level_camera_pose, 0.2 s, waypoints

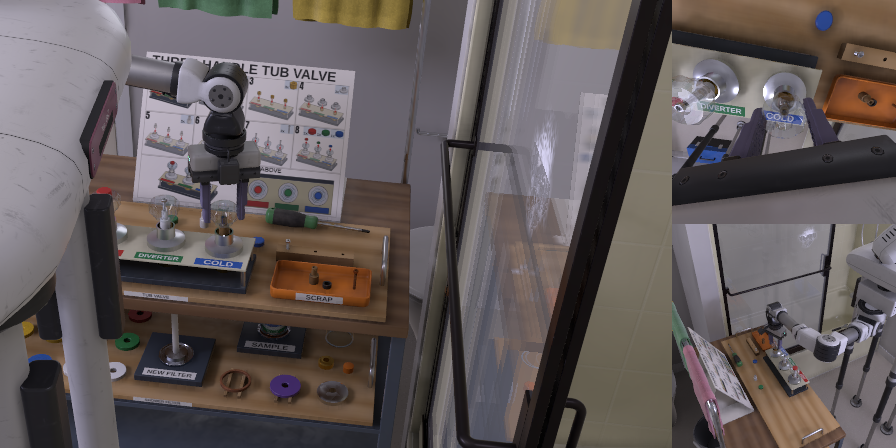R -141 722 1205, -1 100 -1, 95 1 31, 46. Base. Camera 1700, 3 52 85, 100 -7 0
R465680551499600499595501531046 B500500500

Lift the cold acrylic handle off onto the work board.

R465673551499600499595501531042
